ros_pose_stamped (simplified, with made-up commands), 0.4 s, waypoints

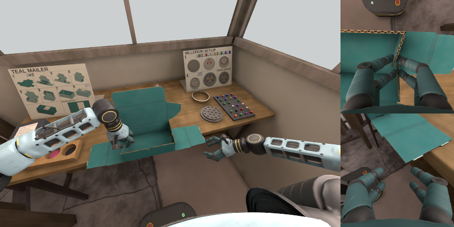R 351 -297 770, 40 65 -64, 85 -52 0, 54, tips 18 -35 131, 19 35 131, -19 36 131, -19 -35 131. L 448 118 856, 0 0 -100, 2 100 0, 0, tips 18 0 126, 19 -13 128, -19 -5 126, -19 7 128. Base. Camera 126 -23 1351, 67 -18 -72, -26 -97 0
right_pose: {position: {x: 0.3509, y: -0.2967, z: 0.7697}, orientation: {x: -0.791, y: -0.442, z: -0.370, w: 0.207}}
right_gripper: {position: 0.0544}
right_thumb: {thumb_x: 0.0184, thumb_y: -0.0353, thumb_z: 0.1309}
right_index: {index_x: 0.0186, index_y: 0.0353, index_z: 0.1312}
right_middle: {middle_x: -0.0186, middle_y: 0.0359, middle_z: 0.1313}
right_ring: {ring_x: -0.0186, ring_y: -0.0355, ring_z: 0.1312}
left_pose: {position: {x: 0.4481, y: 0.1175, z: 0.8563}, orientation: {x: 0.008, y: 1.000, z: -0.002, w: 0.001}}
left_gripper: {position: 0.0000}
left_thumb: {thumb_x: 0.0181, thumb_y: 0.0004, thumb_z: 0.1262}
left_index: {index_x: 0.0186, index_y: -0.0127, index_z: 0.1282}
left_middle: {middle_x: -0.0186, middle_y: -0.0055, middle_z: 0.1261}
left_ring: {ring_x: -0.0186, ring_y: 0.0071, ring_z: 0.1284}
base: {forward: 0.0000, left: 0.0000, turn_left: 0.000}

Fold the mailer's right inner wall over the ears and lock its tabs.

right_pose: {position: {x: 0.3549, y: -0.2579, z: 0.8043}, orientation: {x: -0.776, y: -0.462, z: -0.380, w: 0.200}}
right_gripper: {position: 0.0548}
right_thumb: {thumb_x: 0.0184, thumb_y: -0.0354, thumb_z: 0.1309}
right_index: {index_x: 0.0186, index_y: 0.0356, index_z: 0.1312}
right_ring: {ring_x: -0.0186, ring_y: -0.0358, ring_z: 0.1312}
left_pose: {position: {x: 0.4491, y: 0.1188, z: 0.8462}, orientation: {x: 0.008, y: 1.000, z: -0.001, w: -0.002}}
left_thumb: {thumb_x: 0.0187, thumb_y: -0.0125, thumb_z: 0.1187}
left_index: {index_x: 0.0186, index_y: 0.0143, index_z: 0.1129}
left_middle: {middle_x: -0.0186, middle_y: 0.0168, middle_z: 0.1121}
left_ring: {ring_x: -0.0186, ring_y: -0.0205, ring_z: 0.1095}
base: {forward: -0.0001, left: 0.0001, turn_left: 0.000}
